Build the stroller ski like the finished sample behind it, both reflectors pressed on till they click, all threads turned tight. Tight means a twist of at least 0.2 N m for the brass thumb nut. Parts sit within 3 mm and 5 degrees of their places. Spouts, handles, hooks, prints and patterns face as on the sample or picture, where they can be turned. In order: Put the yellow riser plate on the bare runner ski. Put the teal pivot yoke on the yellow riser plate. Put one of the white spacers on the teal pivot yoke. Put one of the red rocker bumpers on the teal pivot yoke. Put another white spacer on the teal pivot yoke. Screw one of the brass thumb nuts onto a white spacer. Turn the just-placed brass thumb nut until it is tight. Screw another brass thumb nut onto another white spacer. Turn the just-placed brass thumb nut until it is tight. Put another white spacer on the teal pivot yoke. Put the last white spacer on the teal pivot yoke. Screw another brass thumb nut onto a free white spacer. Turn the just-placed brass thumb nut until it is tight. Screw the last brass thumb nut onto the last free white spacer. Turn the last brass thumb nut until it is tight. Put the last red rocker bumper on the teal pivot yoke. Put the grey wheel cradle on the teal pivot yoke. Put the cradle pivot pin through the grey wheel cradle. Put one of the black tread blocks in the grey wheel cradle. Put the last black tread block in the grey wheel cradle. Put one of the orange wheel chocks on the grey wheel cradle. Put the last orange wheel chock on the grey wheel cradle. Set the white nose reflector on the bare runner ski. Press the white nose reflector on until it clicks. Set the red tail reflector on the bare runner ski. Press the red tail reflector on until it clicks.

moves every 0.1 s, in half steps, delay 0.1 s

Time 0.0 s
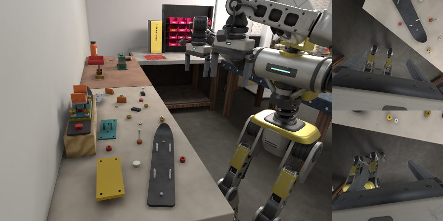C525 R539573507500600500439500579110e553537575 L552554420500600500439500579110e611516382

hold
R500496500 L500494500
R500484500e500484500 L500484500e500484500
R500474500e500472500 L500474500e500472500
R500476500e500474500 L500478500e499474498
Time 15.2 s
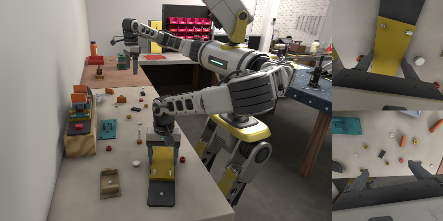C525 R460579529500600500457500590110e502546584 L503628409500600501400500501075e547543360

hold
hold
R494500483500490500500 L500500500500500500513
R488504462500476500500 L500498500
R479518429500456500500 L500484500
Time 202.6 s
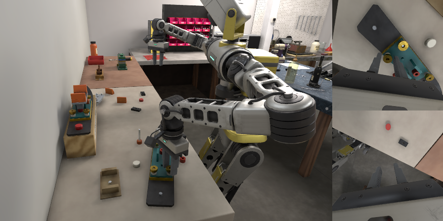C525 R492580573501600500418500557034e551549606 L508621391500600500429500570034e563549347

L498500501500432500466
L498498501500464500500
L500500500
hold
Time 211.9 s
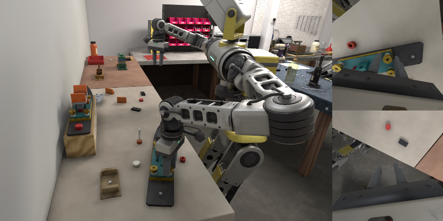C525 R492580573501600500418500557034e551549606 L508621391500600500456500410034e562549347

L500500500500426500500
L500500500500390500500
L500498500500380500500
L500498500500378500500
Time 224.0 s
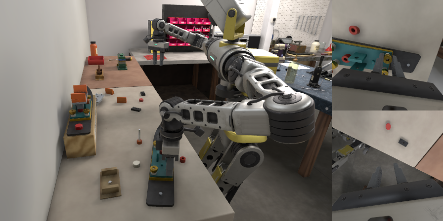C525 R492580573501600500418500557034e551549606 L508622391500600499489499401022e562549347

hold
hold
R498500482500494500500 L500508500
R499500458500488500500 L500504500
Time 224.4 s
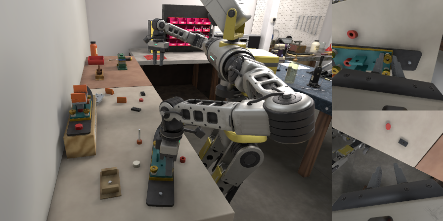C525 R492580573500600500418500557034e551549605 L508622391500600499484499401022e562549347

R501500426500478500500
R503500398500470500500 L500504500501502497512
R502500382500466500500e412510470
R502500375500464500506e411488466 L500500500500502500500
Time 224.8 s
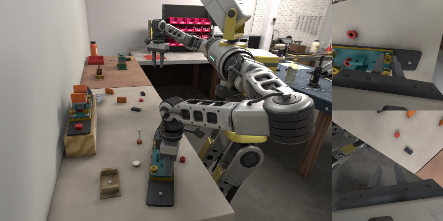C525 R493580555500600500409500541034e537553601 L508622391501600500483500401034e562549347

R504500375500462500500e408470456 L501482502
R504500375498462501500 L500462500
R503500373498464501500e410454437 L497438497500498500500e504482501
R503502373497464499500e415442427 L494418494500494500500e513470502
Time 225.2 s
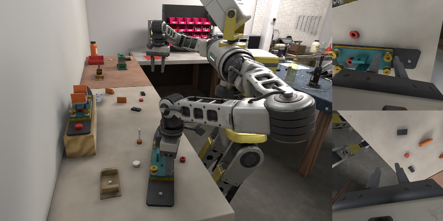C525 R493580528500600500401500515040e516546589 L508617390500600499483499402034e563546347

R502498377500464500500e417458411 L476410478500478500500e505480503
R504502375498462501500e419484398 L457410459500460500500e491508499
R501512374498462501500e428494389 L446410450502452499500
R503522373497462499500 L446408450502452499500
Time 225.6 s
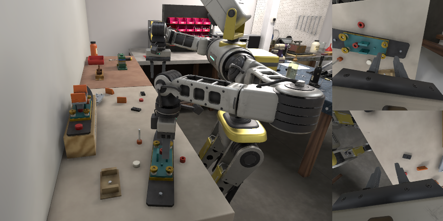C525 R494580501500600501401500487040e499540568 L502597385500600500503500400034e562547347

R504546375497464499500 L466416467499468498500
R502570375498464501500 L484430484499484498500e454526508
R501582380498464501500 L494456496e478502503
R503580387498466501500 L497482499
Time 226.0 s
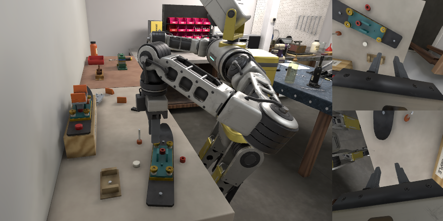C525 R495591474500600501408500461040e491546543 L495580379501600500523500403034e553555348

R501568413498474501500
R499550444498484501500 L500500500
R498528475498492501500
R498510494
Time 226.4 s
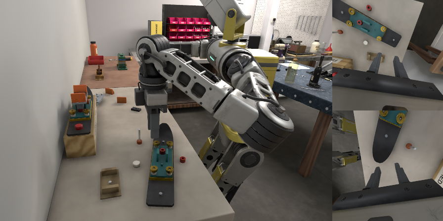C525 R496604458500600500416500446040e490552530 L495579378501600500523500403034e553555348

hold
hold
R500500500
hold
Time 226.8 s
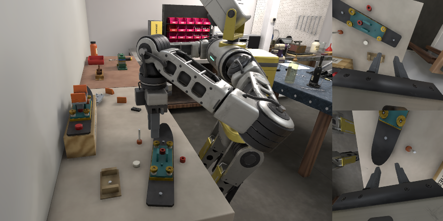C525 R495605458500600500416500445040e490552530 L495579379501600500523500403034e553555348

B500500501
B500500507
B500500518
B500500532
R499500498 L501500497 B500500545
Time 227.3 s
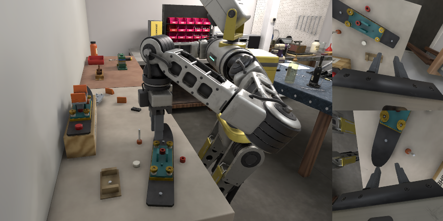C525 R496605454500600500419500441040e487552525 L501579375501600500528500404034e559555347

B500500556
R501500497 B500500564
L502500499 B500500570
B500500574
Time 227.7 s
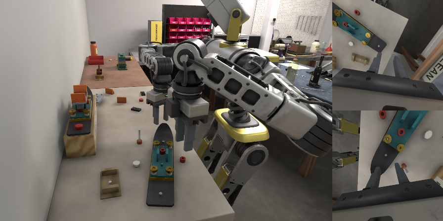C525 R502605439500600500432500427040e480552507 L521579362501600500545500411034e584555346

B500500576
B500500575
B500500571
B500500564
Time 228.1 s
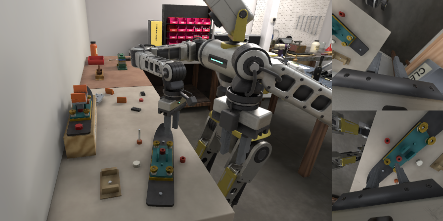C525 R513605423500600500449500414040e476552485 L548579352500600500564500423034e613554351

B500500556
B500500546
L498500501 B500500534
R498500501 B500500521
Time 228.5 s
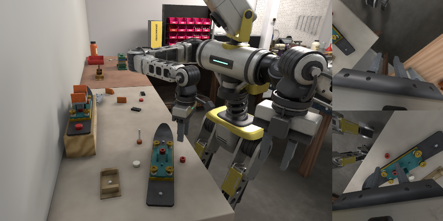C525 R521605414500600500462500407040e476552470 L566579349500600501574500433034e631554357

hold
R499500503 L498500501
hold
hold
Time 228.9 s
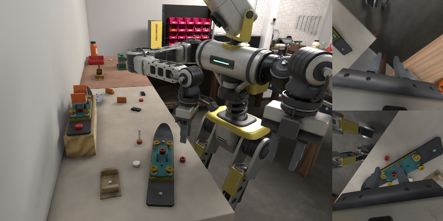C525 R522605414500600500464500407040e475552469 L568579349501600501575500434034e632555357

hold
R497518503500502500500
R494538508500504500500
R496560506
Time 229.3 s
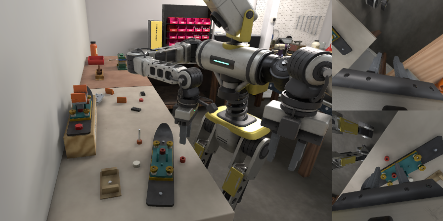C525 R521609415500600500462500407040e475554470 L568579349501600501575500434034e632555357

R499570503
R500564500
R500544500
R500522500
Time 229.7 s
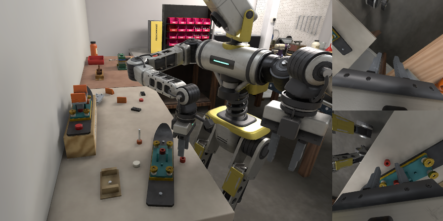C525 R521621415500600500462500408040e476561471 L568579349501600501575500434034e632555357

hold
hold
hold
R502512499
R503526501
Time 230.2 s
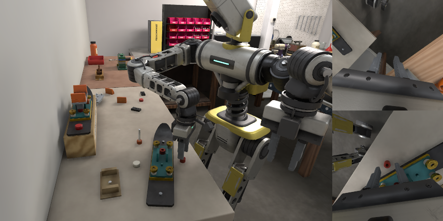C525 R521622415500600500462500408040e476562471 L568579349501600501575500434034e632555357

R503532501
R500530500
R500520500
hold
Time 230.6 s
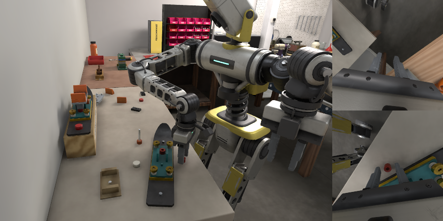C525 R521629415500600500462500408040e476565471 L568579349501600501575500434034e632555357

hold
R500500500
hold
hold
R500500500500500500460
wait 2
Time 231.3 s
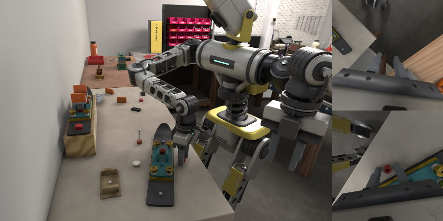C525 R521629415500600500462500408022e476565471 L568579349501600501575500434034e632555357

hold
R500490500
R500474500
R494450496500510500500
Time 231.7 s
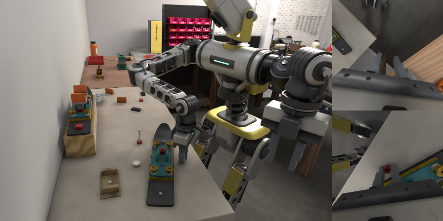C525 R521628415500600500462500408018e476564471 L568579349501600501575500434034e632555357

R483426487502526499500e496458493
R466422473502550499500
R451436459500576500500
R440460452500592500500
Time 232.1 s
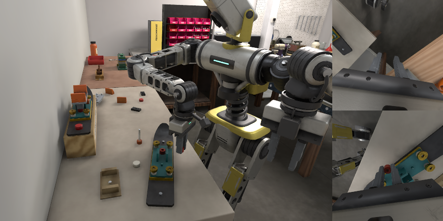C525 R516613411500600500438500421018e475556470 L568579349501600501575500434034e632555357

R437484449501596502500
R443508455501586502500
R458528467500564500500
R475534481498538501500e506512494
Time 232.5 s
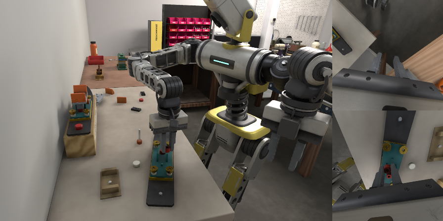C525 R504611401500600501403501475018e478558467 L568579349501600501575500434034e632555357

R489526493498516501500
R499512496
R500506500
hold
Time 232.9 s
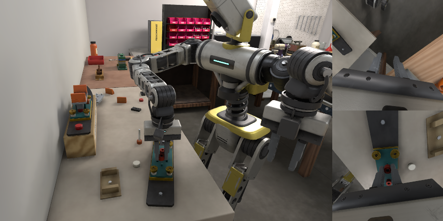C525 R502616399500600500401500487018e478559467 L568579349501600501575500434034e632555357

hold
hold
R504506505
R505514509
R504520507499500503500
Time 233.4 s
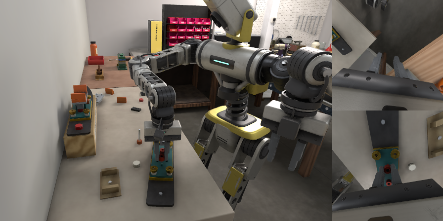C525 R502617400500600500401500487018e478560468 L568579349501600501575500434034e632555357

R501522502
R500524500500500500500
R500522500
R500516500
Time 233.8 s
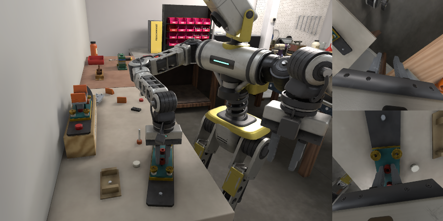C525 R502622400500600500401500487018e478562468 L568579349501600501575500434034e632555357

R500508500
hold
hold
hold
R500500500500500500514
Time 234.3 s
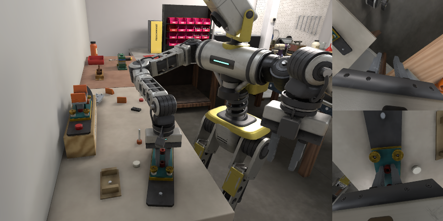C525 R502623400500600500401500487018e478563468 L568579349501600501575500434034e632555357

hold
hold
hold
R500490500
R500474500
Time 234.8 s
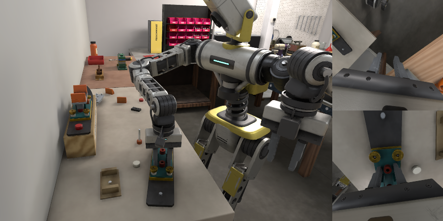C525 R502623400500600500401500487032e478562468 L568579349501600501575500434034e632555357

R499454503
R499436509
R497438530e478468522
R496462560500502500500e464476545
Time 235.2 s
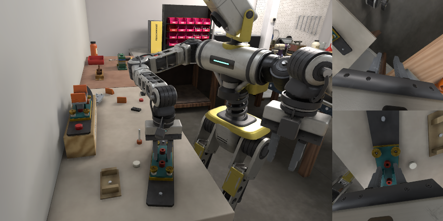C525 R502612402500600500401500487032e475557470 L568579349501600501575500434034e632555357

R487484588500504500500
R475496605502504499500
R462500609502504499540
R447502610500504500540
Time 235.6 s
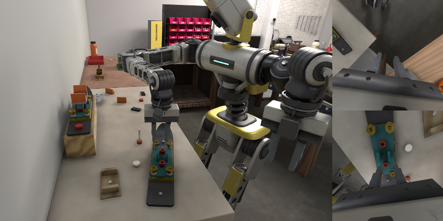C525 R498609421499600500401499489032e465556489 L568579349500600501575500434034e632555357

R436502607500504500540
R431502606502504499540
R431502606502504499540e492490625
R431502604502504499532e503488625
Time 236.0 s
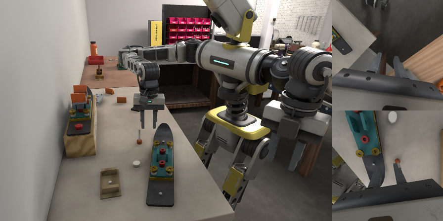C525 R485609444499600499400499492059e461555516 L568579349500600501575500434034e632555357

R429500605502504499500e515490623
R431500604502504499500e525490622
R431500604500504500500e535490615
R431500604500504500500e542488604
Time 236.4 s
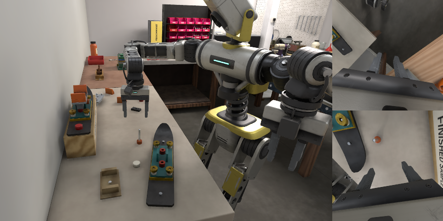C525 R470609467500600500400500495076e466553542 L568579349501600501575500434034e632555357

R431500604502504499500
R431500604503504501500
R431500604501504502500
R431500604500504500500
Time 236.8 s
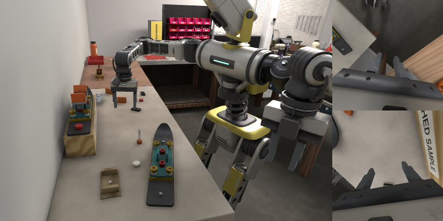C525 R455609489500600500400500498076e476551560 L568579349500600501575500434034e632555357

R431500604502504499500
R431500604503504501500
R428500603501504502500
R428500603500504500500
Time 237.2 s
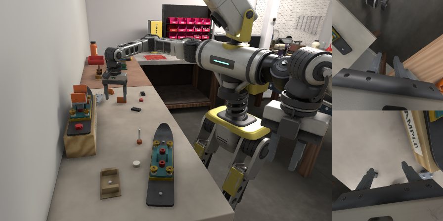C525 R440609512500600500400500501076e484549569 L568579349501600501575500434034e632555357

R419500600500504500500
R403502597501504502500
R399512585
R406532568502502499500
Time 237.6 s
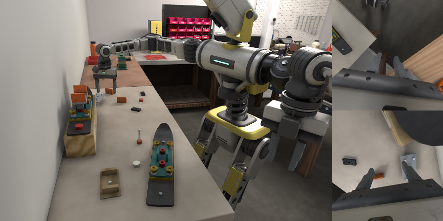C525 R421609533500600499400500504076e483549568 L568579349500600501575500434034e632555357

R431536546
R461524523e480502477
R485510507501500504500
R496502499
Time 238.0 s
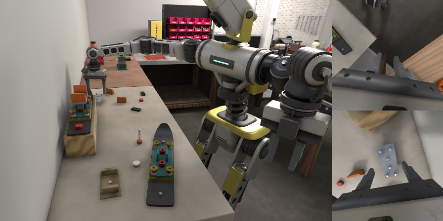C525 R409615542500600500400500505076e477551562 L568579349501600501575500434034e632555357

hold
hold
hold
R501512497
